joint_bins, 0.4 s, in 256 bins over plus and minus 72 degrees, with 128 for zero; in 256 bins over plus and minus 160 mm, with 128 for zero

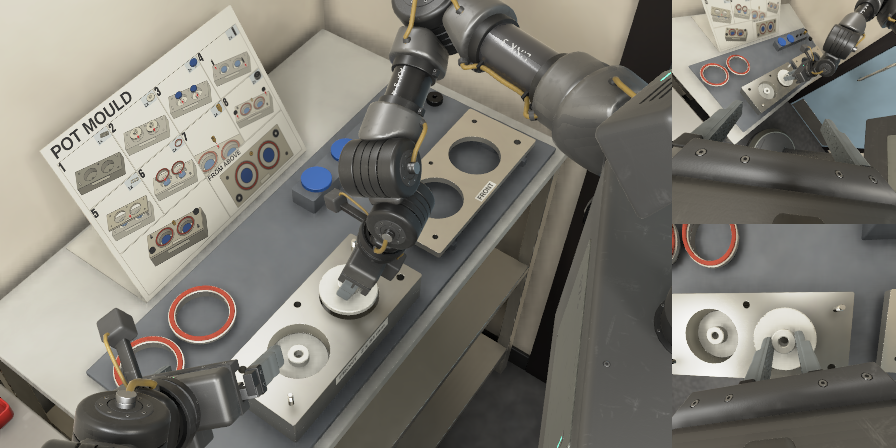R joints 84 47 -118 132 -67 -44 0, 412 -313 922, 34 -5 -94, -16 -99 0, 31. L joints 89 36 -65 118 -62 16 -66, 459 36 1234, -4 -75 -66, -92 -24 32, 110. Torso joints 840. Base. Camera 223 426 2001, 17 -61 -78, -97 -26 -1

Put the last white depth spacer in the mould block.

125 128 128 126 131 126 124 0 128 128 128 128 128 128 128 255 128 128 128 128
